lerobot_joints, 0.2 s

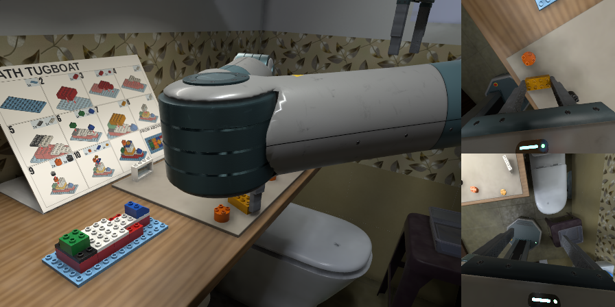R joints 123 41 -83 123 -53 99 -93, 407 -167 322, 0 0 -100, 0 -100 0, 128. L joints 78 69 -81 127 -95 91 -37, 463 364 28, 0 0 -100, 100 -8 0, 62. Torso joints 682. Camera 32 829 385, 66 -65 -38, -68 -73 5
{"right_j1.pos": 123.0, "right_j2.pos": 40.9, "right_j3.pos": -83.0, "right_j4.pos": 122.9, "right_j5.pos": -53.1, "right_j6.pos": 99.2, "right_j7.pos": -93.3, "right_grip.pos": 100, "left_j1.pos": 78.2, "left_j2.pos": 69.1, "left_j3.pos": -80.9, "left_j4.pos": 126.7, "left_j5.pos": -94.6, "left_j6.pos": 91.0, "left_j7.pos": -37.2, "left_grip.pos": 49, "t1.pos": 682.5}

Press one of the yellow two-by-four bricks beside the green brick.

{"right_j1.pos": 123.0, "right_j2.pos": 40.9, "right_j3.pos": -83.0, "right_j4.pos": 122.9, "right_j5.pos": -53.1, "right_j6.pos": 99.2, "right_j7.pos": -93.3, "right_grip.pos": 100, "left_j1.pos": 78.8, "left_j2.pos": 69.1, "left_j3.pos": -80.5, "left_j4.pos": 126.7, "left_j5.pos": -93.9, "left_j6.pos": 91.6, "left_j7.pos": -37.3, "left_grip.pos": 41, "t1.pos": 682.5}
